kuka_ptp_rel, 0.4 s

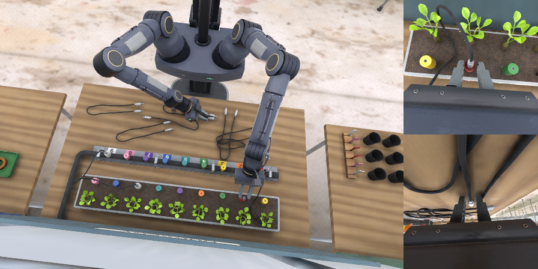R joints 15 66 28 117 -12 1 100, 365 59 816, 0 71 -71, -100 -1 0, 19. L joints 7 56 6 64 -46 24 23, 754 252 938, 63 0 -77, 0 -100 -1, 24. Torso joints 543. Base. Camera 891 38 1957, -35 1 -94, -10 99 5

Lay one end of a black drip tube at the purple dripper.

R: PTP_REL {A1 -4.27, A2 1.35, A3 -0.63, A4 -1.35, A5 1.88, A6 -1.69, A7 1.16}
